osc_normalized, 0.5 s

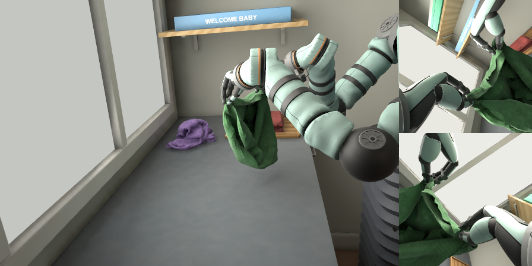R 481 -44 1059, 40 -32 -86, 82 -29 49, 0, tips 10 35 104, 19 44 106, 4 51 104. L 562 68 1059, 38 -33 -86, -43 76 -49, 0, tips 14 -34 105, 18 -46 106, 3 -38 106. Base. Camera 438 987 1290, 21 -92 -32, -98 -19 -9

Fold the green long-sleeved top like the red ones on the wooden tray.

[-0.113, -0.083, -0.030, 0.120, 0.147, 0.373, 1.00, 0.000, 0.000, 0.000, 0.000, 0.000, 0.000, 0.000, 0.000, 0.000, -0.289, 0.016, -0.029, 0.088, 0.175, 0.354, 1.00, 0.000, 0.000, 0.000, 0.000, 0.000, 0.000, 0.000, 0.000, 0.000, 0.000, 0.000, 0.000]
